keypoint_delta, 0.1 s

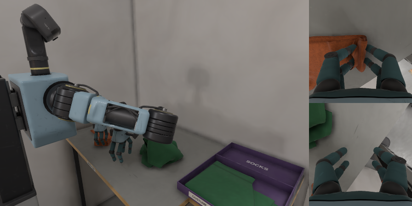R -164 458 738, 0 100 0, -36 0 -93, 59, tips 19 -38 131, 19 37 131, -19 37 131, -19 -37 131. L -356 547 1039, -1 100 -7, -11 -7 -99, 17, tips 19 17 131, 19 -15 130, -19 -15 130, -19 16 130. Base. Camera 574, -1 27 96, 100 3 0

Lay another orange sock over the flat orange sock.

R500500500501500504498500496t500500500i500500500m500500500r500500500 L502500516500496493496498460t500486494i500521491m500521490r500479490 B500500500
